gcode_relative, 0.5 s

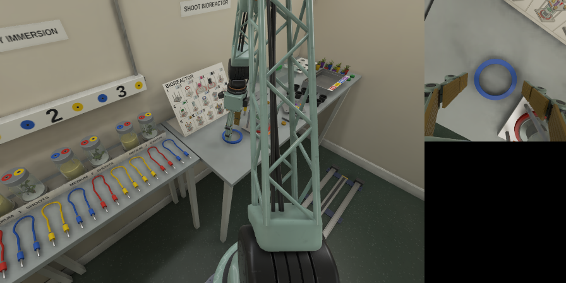R 563 -464 52, 0 0 -100, 42 -91 0, 130. Base. Camera 41 155 738, 54 -48 -69, -67 -74 0

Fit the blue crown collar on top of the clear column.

G91 G1 X-1.1 Y-0.1 Z-20.9
